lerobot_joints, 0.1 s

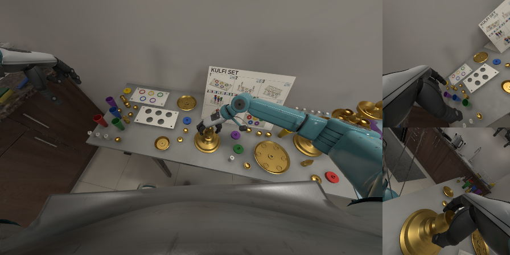R joints 50 39 -72 92 84 -54 -49, 408 -109 104, 0 -1 -100, 2 100 -1, 60, tips 15 9 125, 23 84 126, 6 84 126. L joints 32 61 1 125 69 -97 23, 410 350 395, 0 0 -100, -98 19 0, 50, tips 15 -2 125, 15 -91 126, 6 -43 74. Torso joints 440. Base. Head -3 59. Camera 99 -3 662, 52 -3 -85, -5 -100 0
{"right_j1.pos": 50.2, "right_j2.pos": 38.7, "right_j3.pos": -71.8, "right_j4.pos": 92.3, "right_j5.pos": 84.1, "right_j6.pos": -54.3, "right_j7.pos": -48.8, "right_grip.pos": 62, "right_thumb_x.pos": 15.2, "right_thumb_y.pos": 9.5, "right_thumb_z.pos": 124.7, "right_index_x.pos": 23.4, "right_index_y.pos": 84.1, "right_index_z.pos": 125.8, "right_middle_x.pos": 6.1, "right_middle_y.pos": 84.3, "right_middle_z.pos": 125.5, "left_j1.pos": 32.4, "left_j2.pos": 61.3, "left_j3.pos": 0.5, "left_j4.pos": 125.3, "left_j5.pos": 68.5, "left_j6.pos": -97.3, "left_j7.pos": 22.8, "left_grip.pos": 52, "left_thumb_x.pos": 15.4, "left_thumb_y.pos": -2.1, "left_thumb_z.pos": 124.6, "left_index_x.pos": 15.1, "left_index_y.pos": -91.3, "left_index_z.pos": 125.7, "left_middle_x.pos": 6.2, "left_middle_y.pos": -43.3, "left_middle_z.pos": 74.3, "t1.pos": 440.1, "forward.pos": 0.0, "left.pos": 0.0, "turn_left.pos": 0.0, "pan.pos": -2.8, "tilt.pos": 58.7}

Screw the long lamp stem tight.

{"right_j1.pos": 53.7, "right_j2.pos": 33.3, "right_j3.pos": -72.1, "right_j4.pos": 82.5, "right_j5.pos": 94.4, "right_j6.pos": -66.1, "right_j7.pos": -72.9, "right_grip.pos": 62, "right_thumb_x.pos": 15.0, "right_thumb_y.pos": 9.6, "right_thumb_z.pos": 124.7, "right_index_x.pos": 23.4, "right_index_y.pos": 85.0, "right_index_z.pos": 126.0, "right_middle_x.pos": 6.1, "right_middle_y.pos": 84.5, "right_middle_z.pos": 125.9, "left_j1.pos": 32.4, "left_j2.pos": 61.3, "left_j3.pos": 0.6, "left_j4.pos": 125.3, "left_j5.pos": 68.6, "left_j6.pos": -97.3, "left_j7.pos": 22.8, "left_grip.pos": 52, "left_thumb_x.pos": 15.4, "left_thumb_y.pos": -2.7, "left_thumb_z.pos": 124.6, "left_index_x.pos": 15.0, "left_index_y.pos": -91.4, "left_index_z.pos": 125.7, "left_middle_x.pos": 6.2, "left_middle_y.pos": -43.2, "left_middle_z.pos": 74.3, "t1.pos": 440.1, "forward.pos": 0.0, "left.pos": 0.0, "turn_left.pos": 0.0, "pan.pos": -2.8, "tilt.pos": 58.7}
